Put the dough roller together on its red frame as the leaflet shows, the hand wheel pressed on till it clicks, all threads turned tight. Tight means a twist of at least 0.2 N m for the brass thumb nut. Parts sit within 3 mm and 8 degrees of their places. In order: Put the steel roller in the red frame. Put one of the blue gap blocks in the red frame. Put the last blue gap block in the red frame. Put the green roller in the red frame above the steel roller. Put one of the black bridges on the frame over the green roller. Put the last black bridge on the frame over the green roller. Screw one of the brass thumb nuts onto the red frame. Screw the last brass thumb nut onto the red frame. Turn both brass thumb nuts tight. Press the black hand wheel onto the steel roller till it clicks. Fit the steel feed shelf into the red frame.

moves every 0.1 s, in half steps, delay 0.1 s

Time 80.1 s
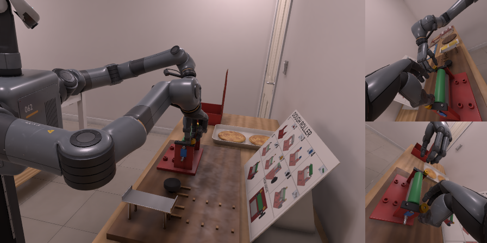C520 R510589455502600504536496593032t517522624i526571625m506571624r487540567e459560354 L507574497512595471467532589044t516483624i526423624m506423624r487460567e410553551

R500502500498466500500 L490500498493484496500
R500504500494486501500
R500504500494498501500 L500500500
R502502502
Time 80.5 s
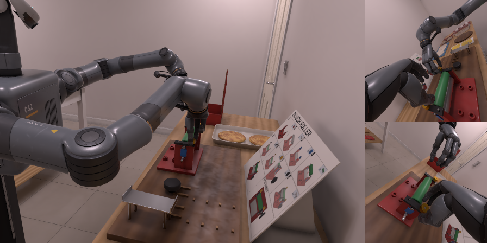C520 R510590455501600502516498599032t517522624i526571625m506571624r487540567e460560357 L505574496517593468459536584044t517483624i526423624m506423624r487460567e405551552

hold
hold
R498500498
hold
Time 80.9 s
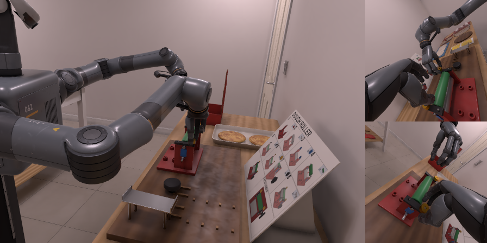C520 R511590455501600501516499599032t517522624i526571625m506571624r487540567e460560358 L505573496517593468459536584044t517483624i526423624m506423624r487460567e405551552

L500500502
L500502502
hold
hold
